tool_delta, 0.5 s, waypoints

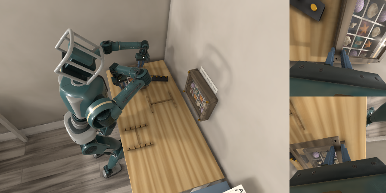R -169 1086 959, 18 98 4, -94 19 -27, 21. L -37 1089 1205, -19 98 -6, -94 -20 -27, 21. Base. Camera 1180, 0 78 62, 100 0 0

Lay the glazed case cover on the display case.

R450502498503499501479 L453506500499500499479 B500500500
